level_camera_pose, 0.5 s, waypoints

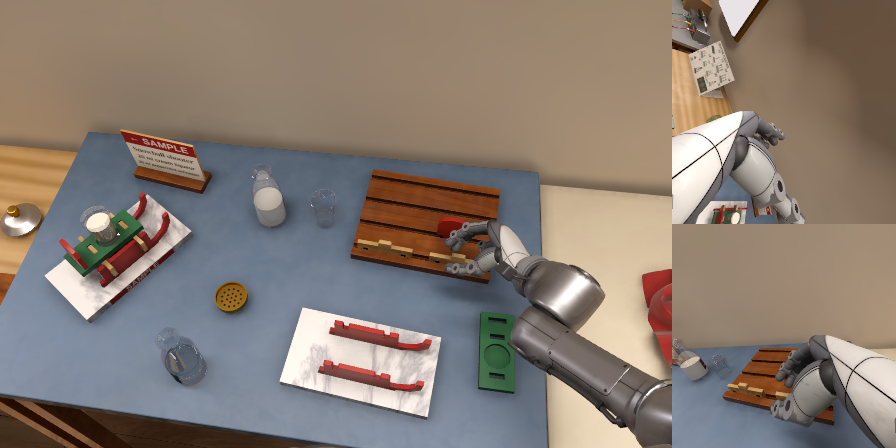R 158 894 520, -69 70 18, 24 -2 97, 28, tips 15 28 135, 25 73 136, 7 72 135, -11 44 71. L -682 342 453, 73 17 66, 67 -35 -65, 104, tips 9 10 133, 25 -112 135, 6 -113 135, -11 -113 131. Camera 996, -4 83 55, 100 5 0
R540723380431570518524498597028t500500500i500500500m500500500r500500500 L329585363573517566567465435104t500500500i500500500m500500500r500500500

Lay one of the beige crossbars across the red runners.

R546732388432571518524498597028 L330585363573517566567465435104
